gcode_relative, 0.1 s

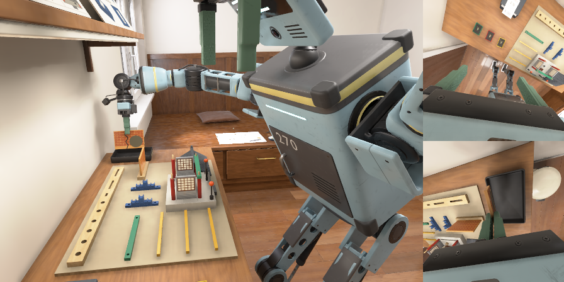R 525 -600 130, 5 24 -97, -22 -94 -25, 5. L 438 229 460, 0 0 -100, 0 -100 0, 110. Base. Camera 592 573 478, -34 -88 -34, -93 37 -2

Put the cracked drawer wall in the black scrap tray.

T1 G91 G1 X-0.1 Y0.1 Z-3.0 A-0.1 B0.0 C-0.3 S0.2
